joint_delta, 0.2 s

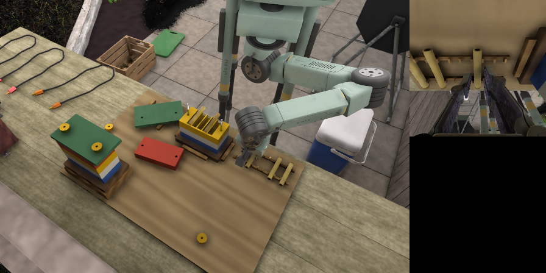R joints -64 106 80 124 58 104 -42, 534 24 55, -32 12 -94, -35 -94 0, 24. Torso joints 617. Base. Camera 1076 -22 824, -59 -13 -80, -21 98 0

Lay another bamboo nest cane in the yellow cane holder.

R497492512511513490498500 B500500500
